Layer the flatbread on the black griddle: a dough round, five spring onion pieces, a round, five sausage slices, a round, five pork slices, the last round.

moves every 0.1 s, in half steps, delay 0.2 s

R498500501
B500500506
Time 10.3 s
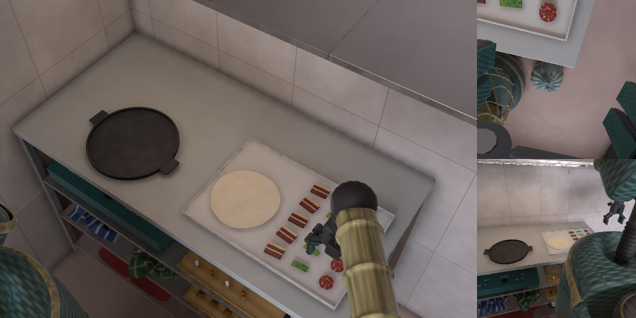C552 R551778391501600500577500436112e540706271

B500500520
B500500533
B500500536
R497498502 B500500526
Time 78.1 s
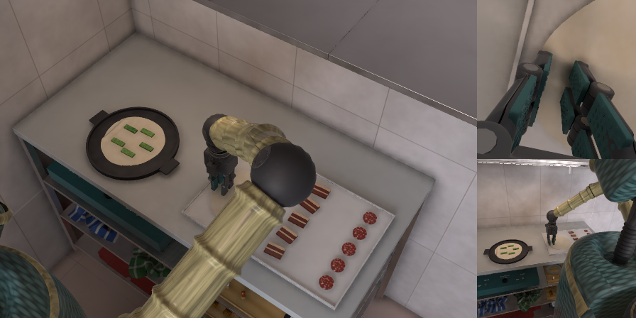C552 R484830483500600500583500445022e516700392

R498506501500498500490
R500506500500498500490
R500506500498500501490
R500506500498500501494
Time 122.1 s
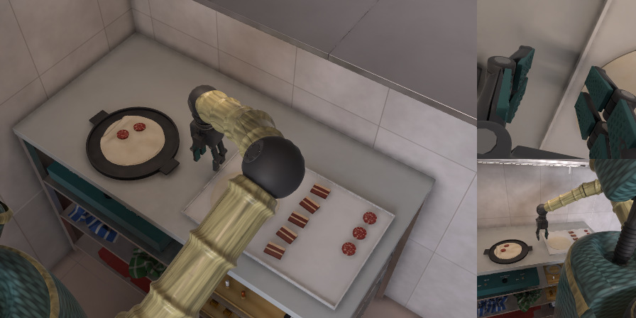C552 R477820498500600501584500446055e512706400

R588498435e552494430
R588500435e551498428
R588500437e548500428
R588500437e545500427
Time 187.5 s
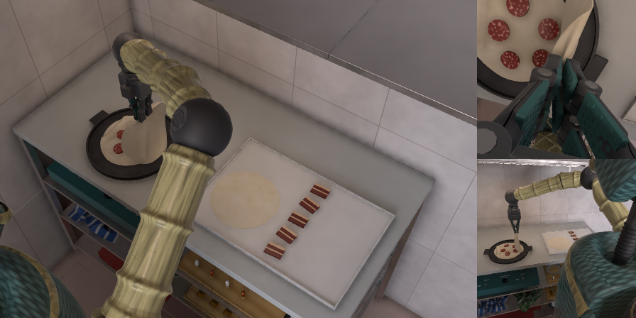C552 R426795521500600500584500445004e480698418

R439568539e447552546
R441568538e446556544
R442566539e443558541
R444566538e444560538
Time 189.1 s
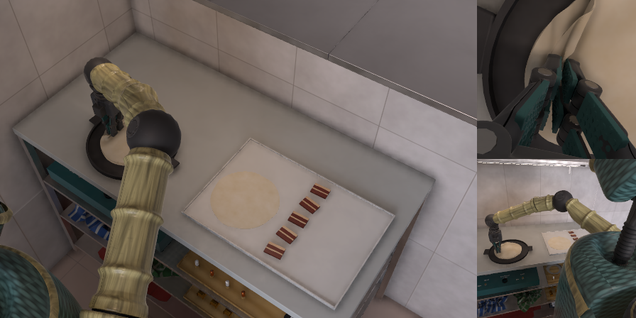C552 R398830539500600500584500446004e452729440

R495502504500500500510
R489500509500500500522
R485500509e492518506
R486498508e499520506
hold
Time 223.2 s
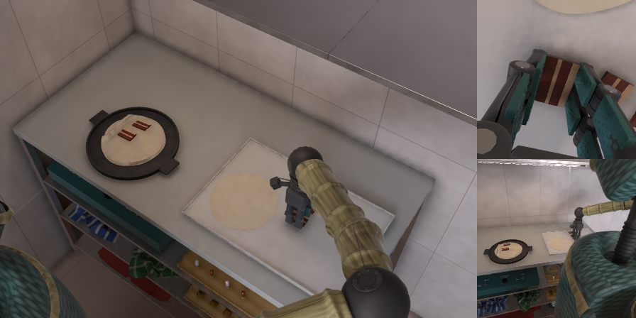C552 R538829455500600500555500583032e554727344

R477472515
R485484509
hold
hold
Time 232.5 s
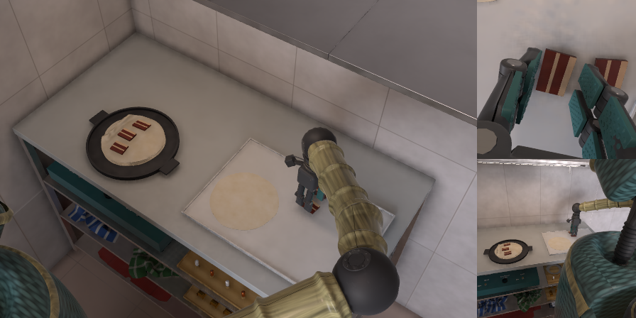C552 R547827467500600500571500570042e551727354

R498520501500498500494
R498514501
R498508501e503510500
hold
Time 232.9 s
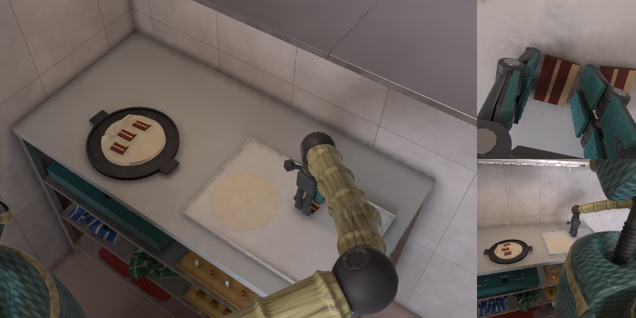C552 R546831467500600500570500572041e551729355

R499502498500500500490
hold
R499504498
hold
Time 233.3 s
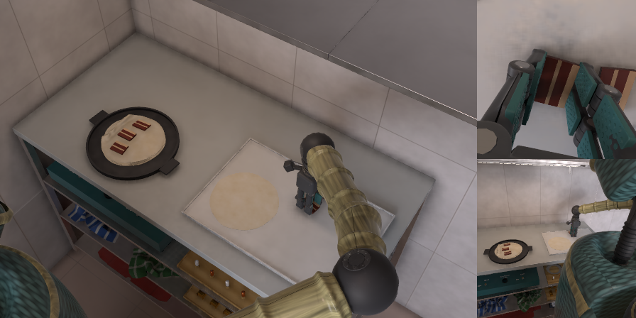C552 R546832467500600500570499572032e551730355

R500498500
R500490500
R496478501
R490466503
R483462508
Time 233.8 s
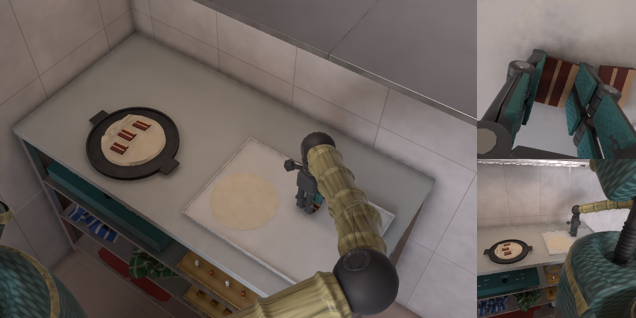C552 R547830467500600500570500572032e551729354

R476466511
R477478510e496496508
R489488506e500502503
hold
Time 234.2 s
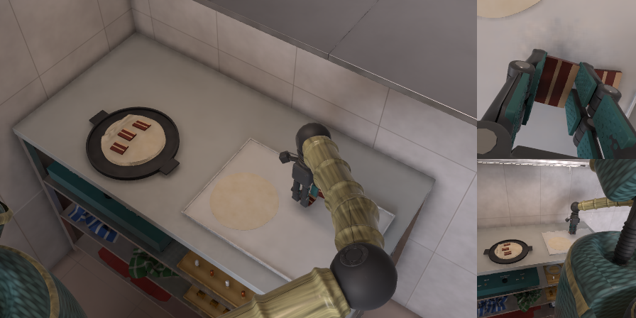C552 R542823469500600500570500572032e550725355

R500500500500500500497
R499500498500500500496
R497498500500500500509
R500498500500500500490
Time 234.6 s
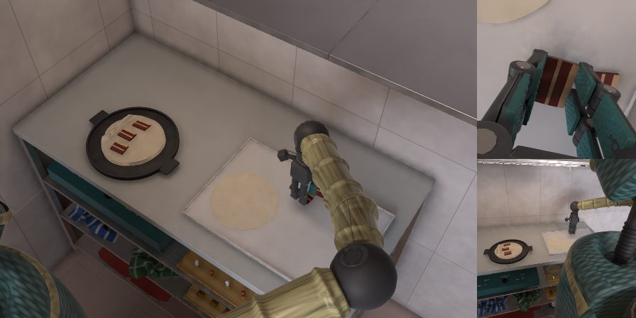C552 R542823469500600500570500572030e550725355

hold
hold
R498500501500500500506
R496498501
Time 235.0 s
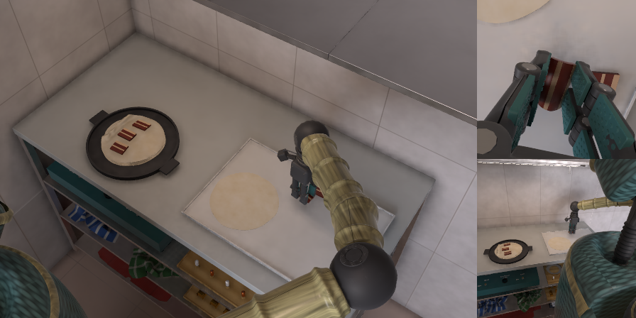C552 R542822469500600500570500572024e550725355

R480496510
R460492520500498500500
R434488533500496500500e482490539
R416486542500496500500e476488551
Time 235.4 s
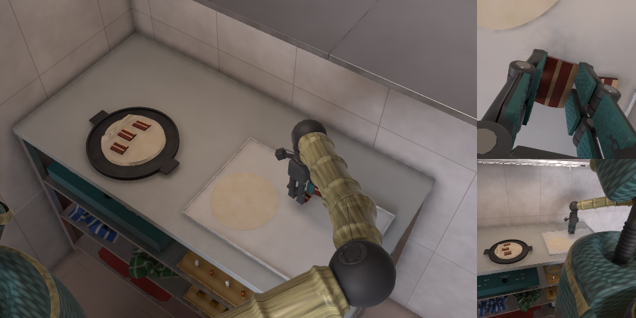C552 R539822471500600500570500572031e549725356

R407488546500496500500e469484559
R404490549500496500500e468490563
R402492550500496500500e464492565
R402494550500496500500e462492565
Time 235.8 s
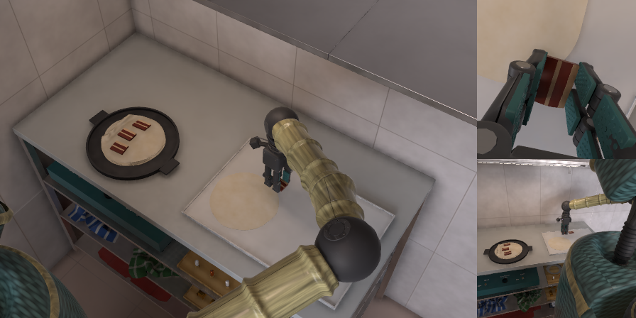C552 R521820480500600500567500574031e544722366

R402496550500496500500e458494567
R402498550500496500500e456496567
R402498550501496502500e454498565
R402500550501496502500e452500565
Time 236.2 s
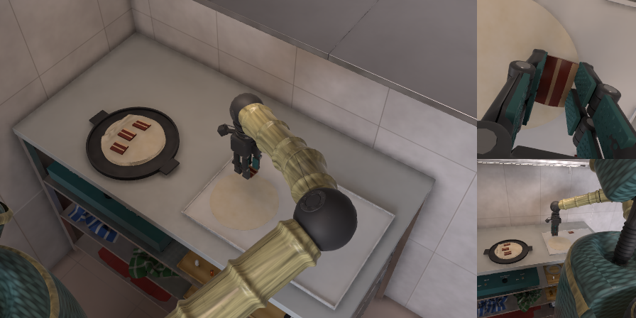C552 R500818491500600500565500576031e536720381

R405498550500496500500e449502565
R402500550500494500500e446504564
R402500550e442504562
R402500550503496500500e439506562
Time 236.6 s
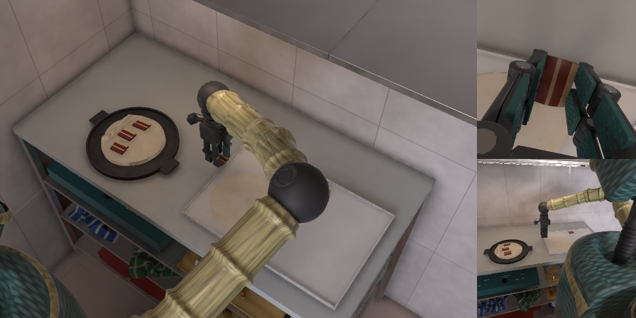C552 R479818502500600499562500578031e525720396

R405498550503496500500e438508560
R404500549500496500500e434508558
R402500550500496500500e431512558
R402500550500494500500e429514555
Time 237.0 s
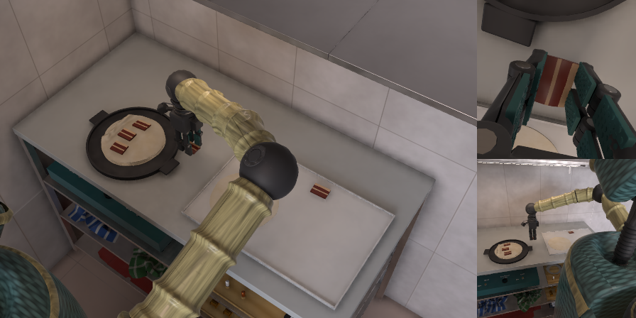C552 R457818513500600500560500580031e511721410

R405504547e427518553
R411510545503496500500e429520549
R428522538503496500500e442524539
R449532526502496499500e458528530
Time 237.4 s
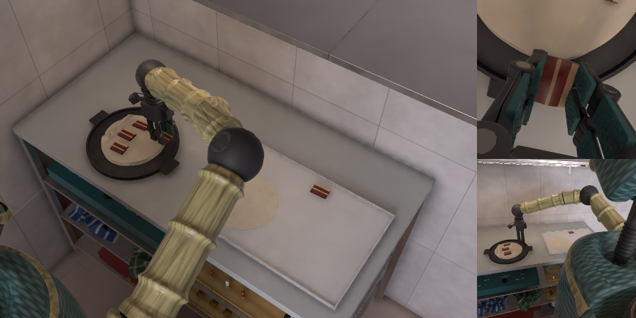C552 R436819524500600499557501582031e495725423

R474534512500496500500
R491526505
R500514500
hold
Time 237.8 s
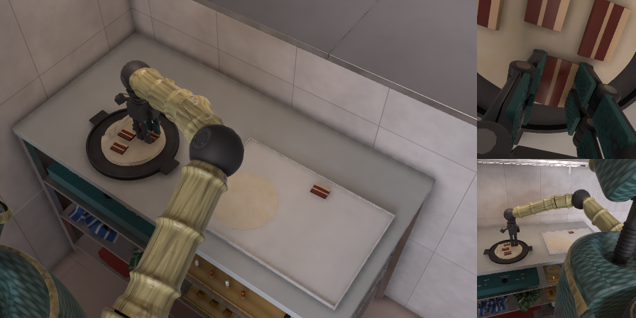C552 R427826529500600499555501584031e485730430

hold
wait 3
R502500499
hold
hold
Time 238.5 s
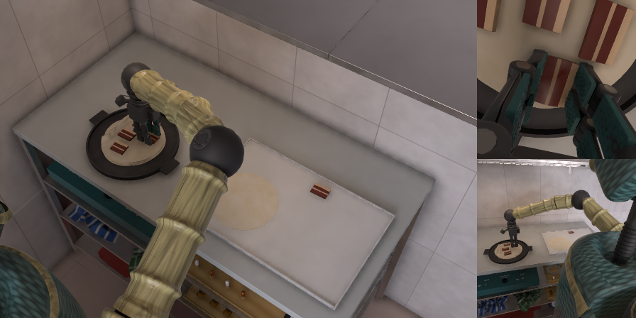C552 R427827529500600500555500584031e485731430

hold
R500500500500500500510
hold
hold
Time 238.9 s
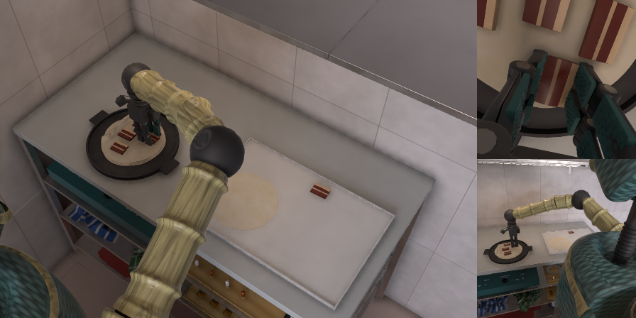C552 R427827529500600500555500584032e485731430

hold
hold
hold
R503480498
R515462493
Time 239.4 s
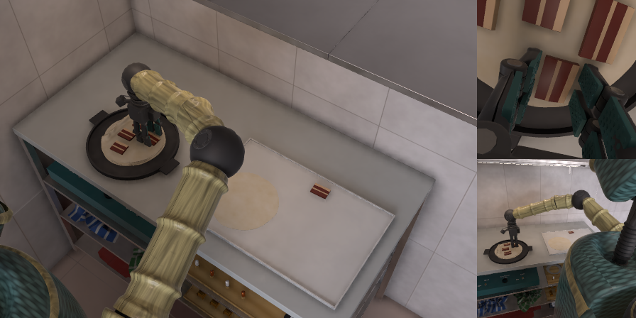C552 R427827529500600500555500584041e485731430

R547458482e541474471
R578468470501500502506e564476458
R596482464e573480451
R601494460e574488448
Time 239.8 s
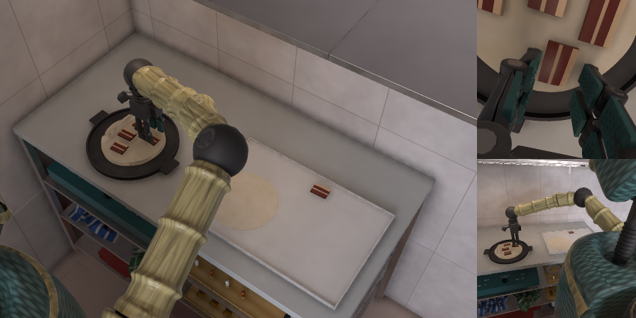C552 R432821527500600500555500584041e489727427

R601498460e571492448
R602498459e568494448
R602500459e565496447
R601500460e561498448
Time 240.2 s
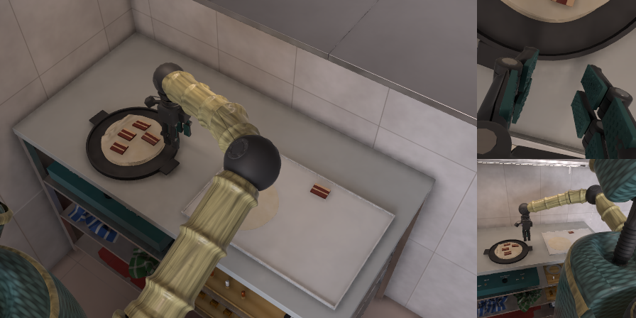C552 R453818519499600501555500584047e505724415

R602500462e557500446
R601500460e556502445
R601500460e553502444
R602498462e550502444
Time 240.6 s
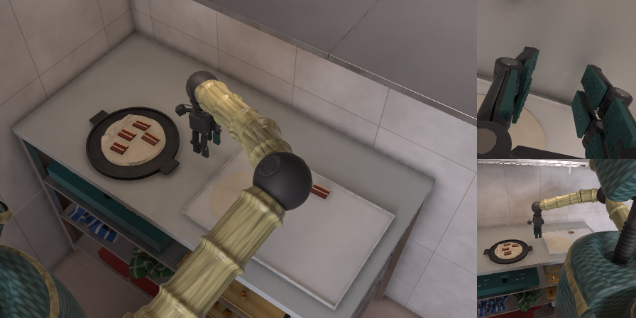C552 R476818510499600501555500584047e519723403

R601500460e547504443
R601500460e545506443
R602500462e540506447
R602500462e539506445
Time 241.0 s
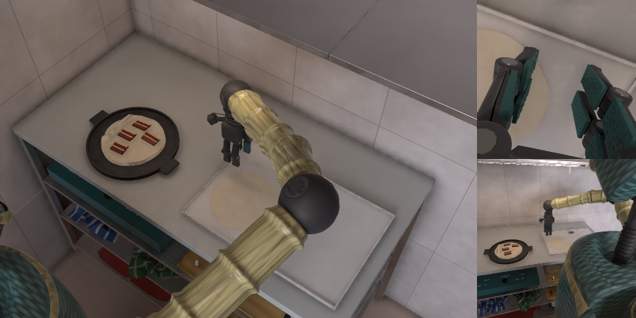C552 R498818501499600500555500584047e531724390

R602498462e537510446
R601498460e534510446
R601500460e529508450
R599500462e527510454
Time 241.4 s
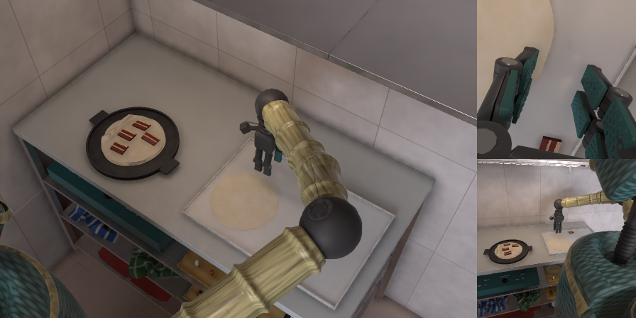C552 R521818493500600500555500584047e540726378

R598504463e526514455
R593510464e522516460
R578520470e518520471
R554530479
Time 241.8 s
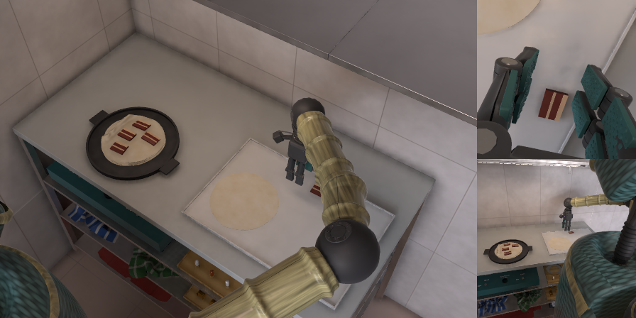C552 R543819484499600500555500584047e546728367

R528532491
R508526497
R498514501
hold
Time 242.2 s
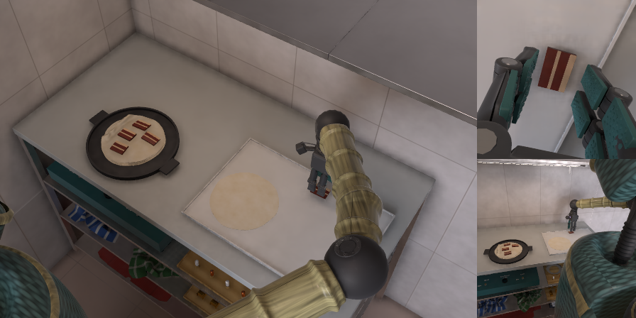C552 R556825479499600500555500584047e549733363

hold
hold
R499498498500498500500
R499500498
R498508501
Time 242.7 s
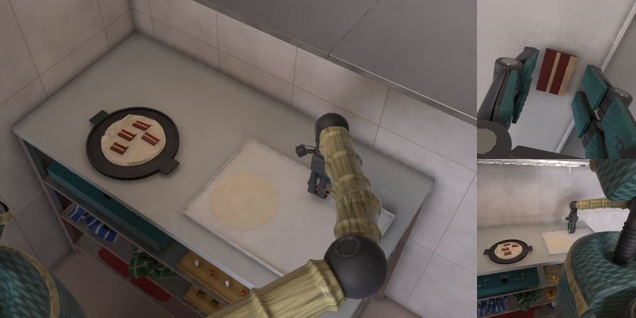C552 R556827479500600500555500584047e549733364

R498518501
R498522501500498500500
R498520501500498500493
R498514501
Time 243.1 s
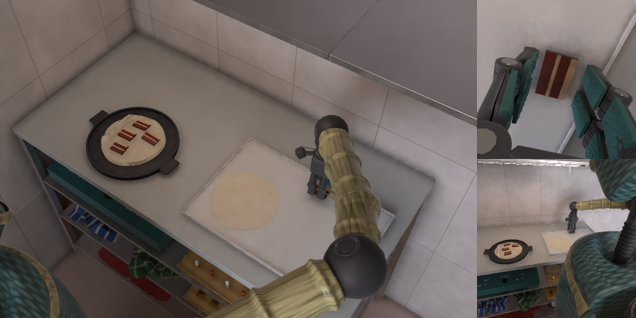C552 R556829479500600500554500584047e549734364

R500508500
hold
hold
R500502500500500500490
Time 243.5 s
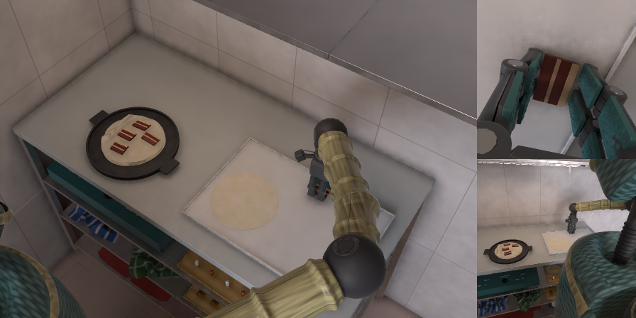C552 R556832479500600500553500585040e549735365

hold
hold
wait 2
R499494498
R497484500e502500496
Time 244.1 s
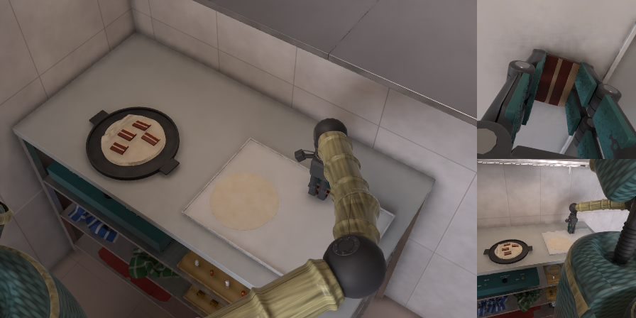C552 R556831479500600500553499585032e549735365

R493470500
R487464503
R478464507
R473472511
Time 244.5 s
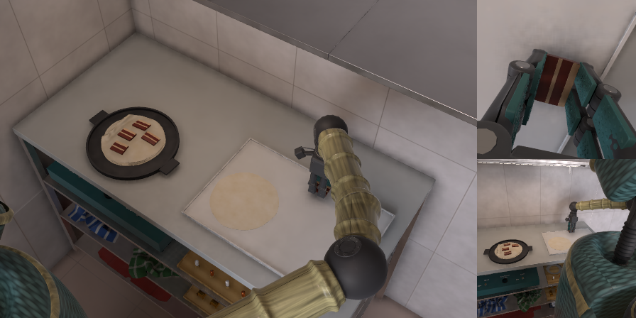C552 R555827479500600500553500585032e549734364

R483482508
R494494502
hold
hold
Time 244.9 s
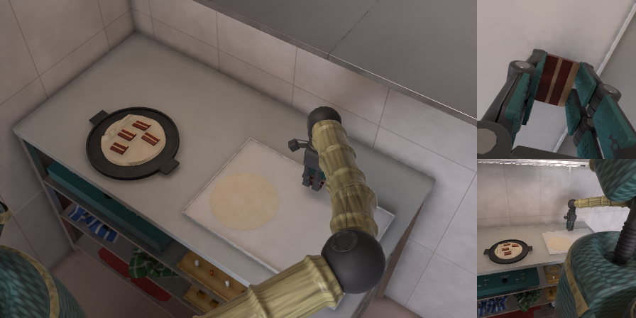C552 R551822481500600500553500585032e548730365

R481496505
R457492510e495496509
R432488520e487488520
R413488524e482484529
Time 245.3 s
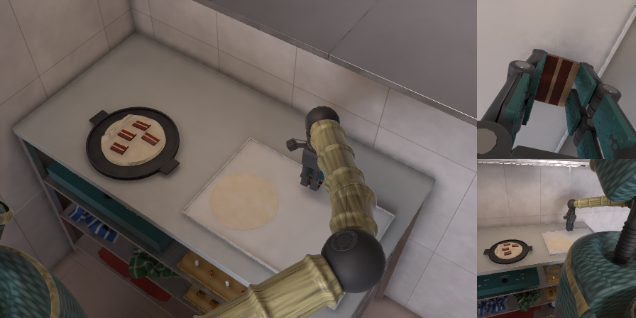C552 R548822481500600500553500585032e547730365

R402486527e478482534
R398488528e475482539
R398490528e472482542
R398494528e470486543
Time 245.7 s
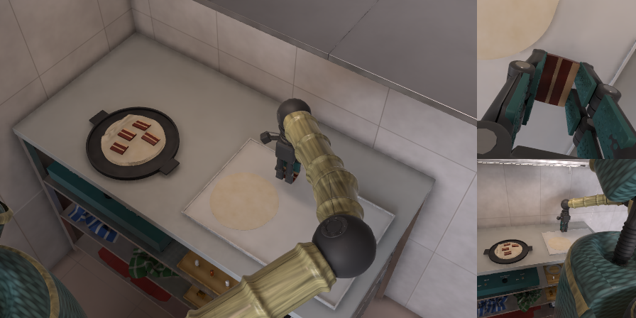C552 R529820487500600500553500585032e544727371

R398496528e468488547
R398498528e467490548
R398498528e463490551
R397500526e461492550
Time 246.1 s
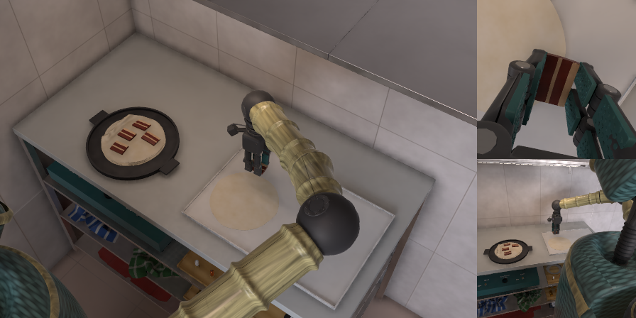C552 R507818493500600500553500585031e537723381

R398498528e458490550
R398500528e455494553
R399498530e453496554
R398500528500502500500e450498553
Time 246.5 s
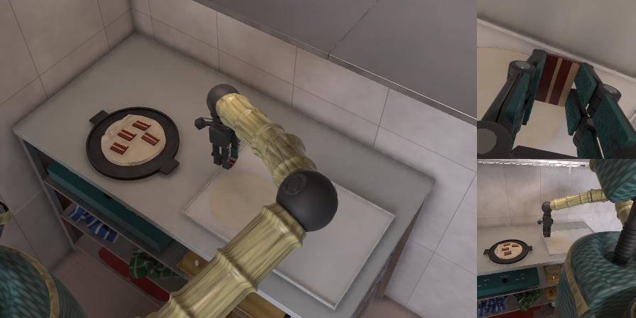C552 R484818499500600500553500585031e528721392

R398500528e447498553
R398500528e446498551
R398498528e443498551
R398500528e439502552
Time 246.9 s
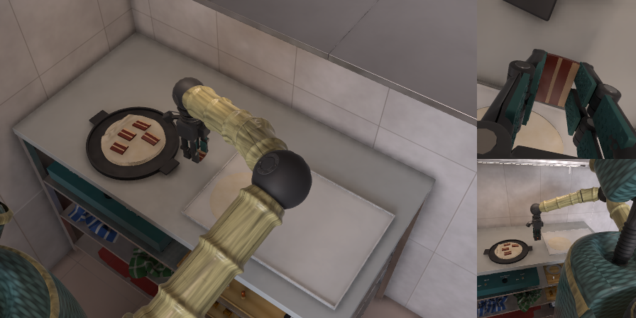C552 R462818505500600500554500584031e517720404

R398500528e437502549
R400500527e435504547
R401504526e435508547
R408510525e437512543
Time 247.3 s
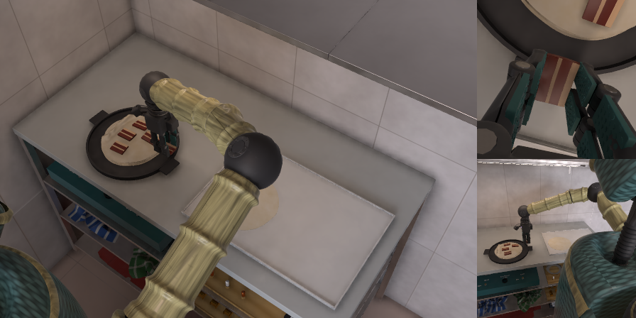C552 R440818512500600500554500584031e504720415

R427522520e448518537
R448532515e464522528
R475532507e481518517
R493526500e495512506
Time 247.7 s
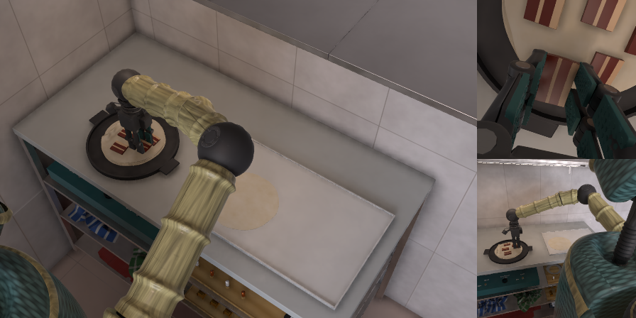C552 R422822517500600500554500584031e490723425

R500514500e501508502
Re501504502
hold
hold
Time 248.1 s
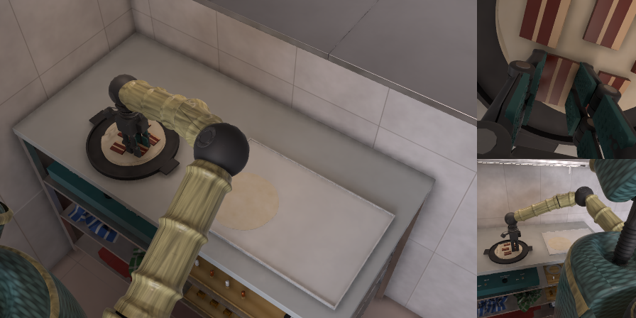C552 R420827517500600500554500584031e488726427

hold
hold
R499500498500502500510
hold
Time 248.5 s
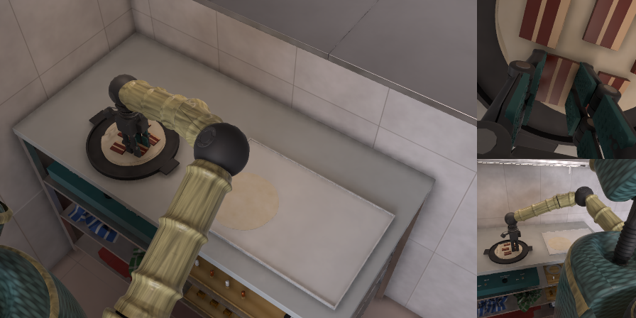C552 R420827517500600500554500584031e488726427

hold
hold
hold
hold
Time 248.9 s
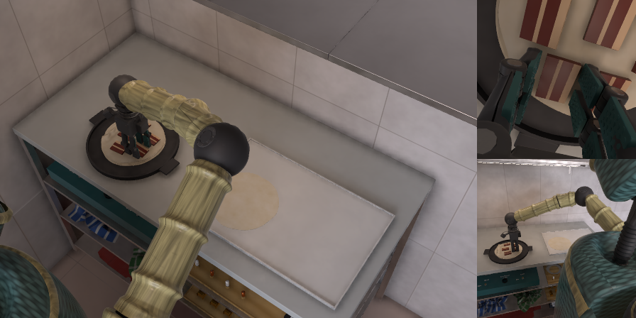C552 R420827517500600500555500584042e488726427

hold
R500486500500504500500
R504474499500510500500
R518466491500522500500
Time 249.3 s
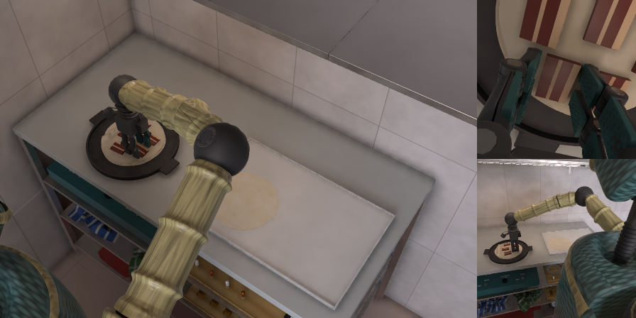C552 R420827517500600500555500583042e488726427

R535468480500534500480e525466473
R552476473500538500500e537470466
R563484467500538500500e544470461
R569492465499538498500e545474460
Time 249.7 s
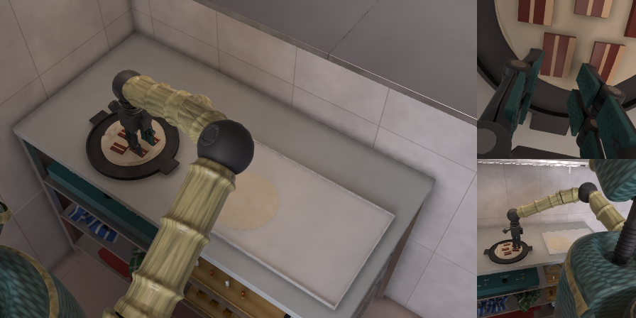C552 R425820514500600500570500571028e490720424

R568496463499538498500e545476460
R568500463498538501500
R569500465498538501500
R569498465499538498500e538478458
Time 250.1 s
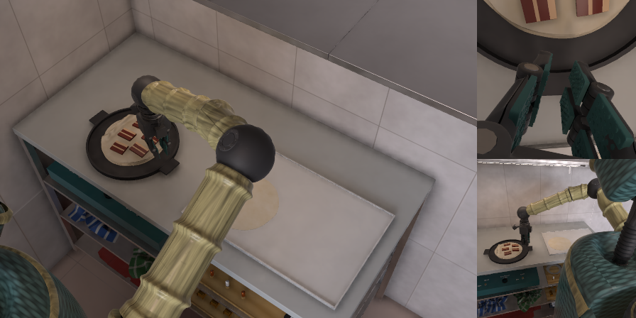C552 R440819507500600500588500548022e500714415

R566498464499538498500
R568500463500538500500
R568500463500538500500e534482456
R568500463500538500500e534486456
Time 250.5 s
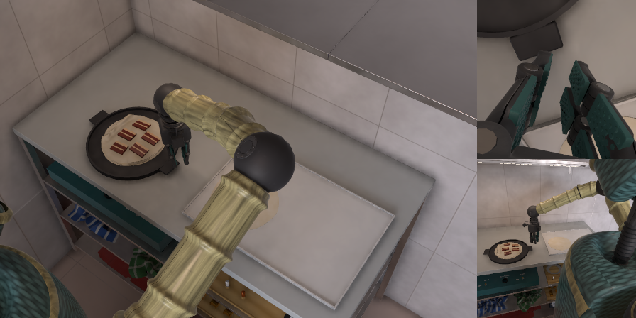C552 R455818499500600500598500521022e509709406

R569500465497538500500e531484458
R567500466497538500500e530484460
R563504467499536498500e525486461
R557506469500536500500e520486464
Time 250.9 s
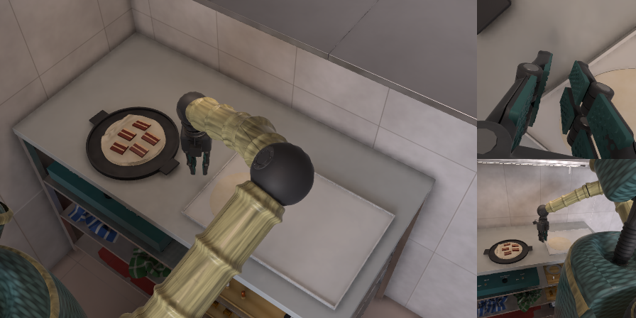C552 R470818491500600500600500492022e516705396

R551510474500538500500e516490472
R537514482499538498500e508492484
R523520487499536498500e499494496
R511520494499530498500e495496504
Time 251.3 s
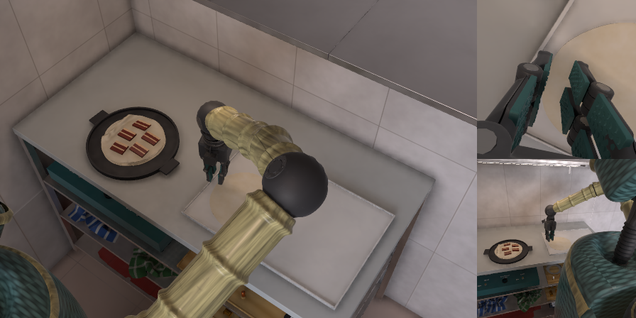C552 R482820485500600500593500464022e521702388

R502514499500522500500
R500508500500512500500
hold
hold
